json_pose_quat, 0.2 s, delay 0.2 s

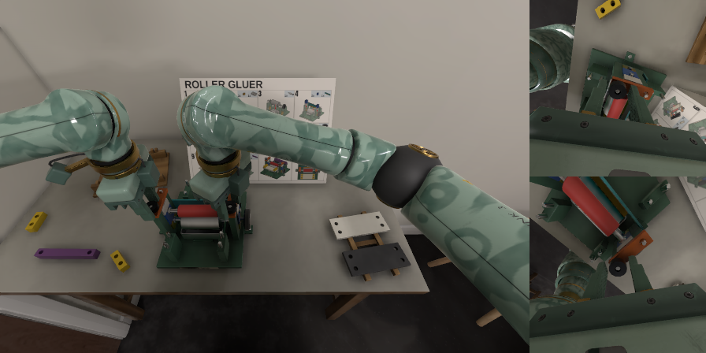R 423 72 152, -1 0 -100, 86 -51 -1, 35. L 422 235 153, 0 0 -100, 99 11 0, 35. Base. Head 0 49. Camera 167 0 535, 66 0 -75, 0 -100 0
{"right": {"position": [0.423, 0.072, 0.152], "rotation": [0.004, -0.868, -0.497, 0.005], "gripper": 0.035}, "left": {"position": [0.422, 0.235, 0.153], "rotation": [0.002, 0.667, 0.745, 0.001], "gripper": 0.035}, "base": [0.000, 0.000, 0.000], "head": [-0.002, 0.849]}

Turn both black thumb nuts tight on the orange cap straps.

{"right": {"position": [0.422, 0.072, 0.152], "rotation": [0.001, -0.700, -0.714, 0.003], "gripper": 0.003}, "left": {"position": [0.422, 0.236, 0.153], "rotation": [-0.001, 0.439, 0.898, -0.001], "gripper": 0.001}}
